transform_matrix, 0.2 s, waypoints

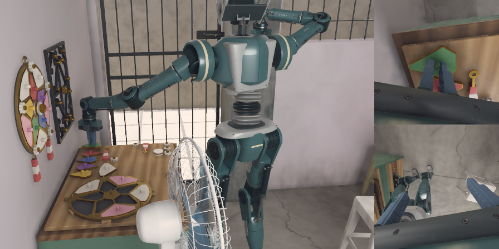R 285 -304 455, 0 0 -100, 0 -100 0, 110. L 417 625 52, 0 0 -100, -66 -75 0, 11. Base. Camera -1289 934 753, 84 -42 -34, -45 -89 -1
right matrix: 1.000 -0.001 0.000 0.285 -0.001 -1.000 0.000 -0.304 0.000 0.000 -1.000 0.455; gripper: 0.110
left matrix: 0.750 -0.662 0.002 0.417 -0.662 -0.750 0.001 0.625 0.001 -0.002 -1.000 0.052; gripper: 0.011
base: 0.000 0.000 0.000

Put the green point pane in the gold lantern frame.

left matrix: 0.767 -0.642 -0.006 0.410 -0.642 -0.767 -0.003 0.625 -0.003 0.006 -1.000 0.077; gripper: 0.000
